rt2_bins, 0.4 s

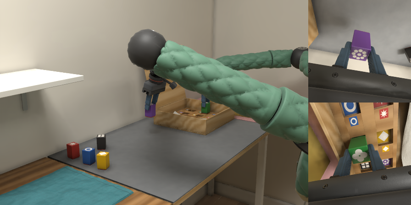R 784 -374 71, 1 0 -100, 0 100 0, 35. L 834 53 146, 26 0 -97, -1 100 0, 35. Base. Camera -121 1277 564, 59 -77 -25, -80 -60 -1

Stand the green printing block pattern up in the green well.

0 128 128 121 128 128 128 193 128 128 128 128 128 128 197 128 128 128
